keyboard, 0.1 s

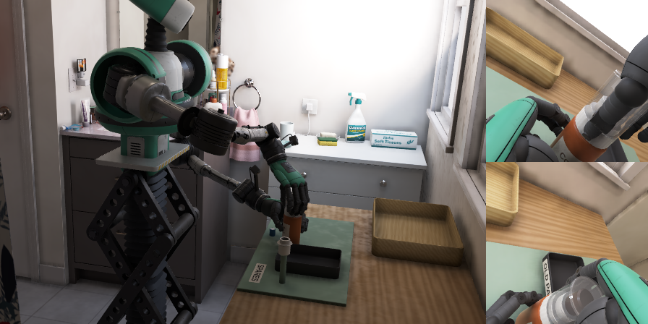R 162 552 1504, 0 100 0, 68 0 -73, 40, tips 18 20 124, 20 77 126, 3 73 125, -12 70 122, -28 72 109. L 165 615 1509, 18 33 -93, -98 1 -18, 45, tips 16 -16 125, 24 -75 125, 6 -76 125, -10 -42 56, -22 -42 51. Base. Camera 1529, 1 27 96, 100 -4 0

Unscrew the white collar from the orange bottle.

R> f1 q9 x15 L> x15
